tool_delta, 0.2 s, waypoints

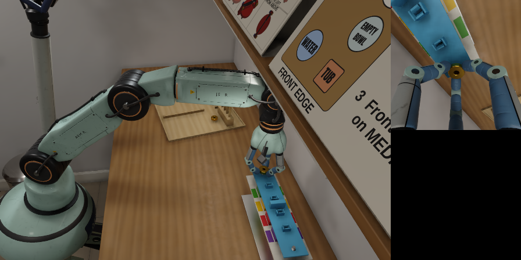R 196 620 612, 3 100 0, -61 2 79, 23, tips 0 -18 146, 18 10 146, -17 10 146. Base. Camera 756, 0 62 79, 100 0 0

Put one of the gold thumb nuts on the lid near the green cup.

R501501500501501574485t500510495i488494494m512492493 B500500500
